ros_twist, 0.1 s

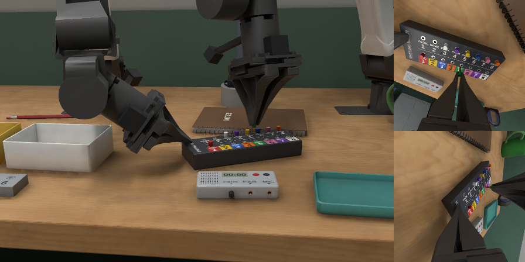R 353 -93 35, -17 78 -61, -12 60 79, 0. L 336 13 62, 26 11 -96, -48 88 -3, 5. Camera 1034 -13 263, -95 -9 -30, -8 100 -2

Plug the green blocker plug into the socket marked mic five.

right_twist: {linear: {x: 0.000, y: 0.000, z: 0.000}, angular: {x: 0.00, y: 0.00, z: 0.00}}
right_gripper: {position: 0.000}
left_twist: {linear: {x: 0.006, y: 0.006, z: 0.000}, angular: {x: 0.04, y: -0.04, z: 0.00}}
left_gripper: {position: 0.000}
